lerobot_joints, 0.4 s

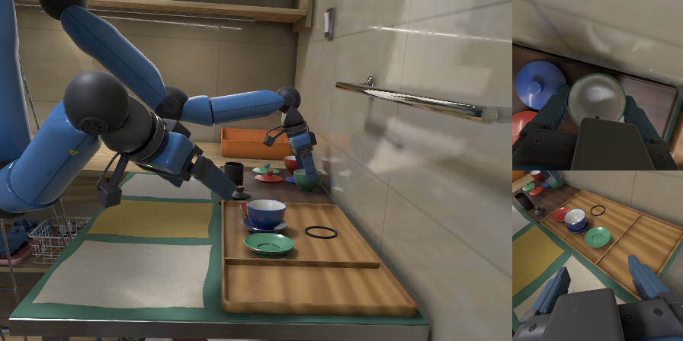R joints 45 8 120 63 -113 -59, 454 -333 975, 54 61 -57, 75 -66 0, 94. L joints 7 41 60 1 -81 -2, 736 293 857, 34 2 -94, 8 -100 0, 85. Torso joints 626. Base. Camera 484 -1059 1159, 7 97 -22, 100 -6 6
{"right_j1.pos": 45.2, "right_j2.pos": 7.9, "right_j3.pos": 120.3, "right_j4.pos": 63.0, "right_j5.pos": -113.4, "right_j6.pos": -58.9, "right_grip.pos": 100, "left_j1.pos": 7.1, "left_j2.pos": 40.9, "left_j3.pos": 60.5, "left_j4.pos": 1.1, "left_j5.pos": -81.3, "left_j6.pos": -2.5, "left_grip.pos": 90, "t1.pos": 626.3, "forward.pos": 0.0, "left.pos": 0.0, "turn_left.pos": 0.0}

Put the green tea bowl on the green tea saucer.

{"right_j1.pos": 45.2, "right_j2.pos": 7.9, "right_j3.pos": 120.2, "right_j4.pos": 63.0, "right_j5.pos": -113.4, "right_j6.pos": -58.9, "right_grip.pos": 100, "left_j1.pos": 7.0, "left_j2.pos": 40.5, "left_j3.pos": 66.3, "left_j4.pos": 1.1, "left_j5.pos": -86.8, "left_j6.pos": -2.2, "left_grip.pos": 86, "t1.pos": 626.4, "forward.pos": 0.0, "left.pos": 0.0, "turn_left.pos": 0.0}
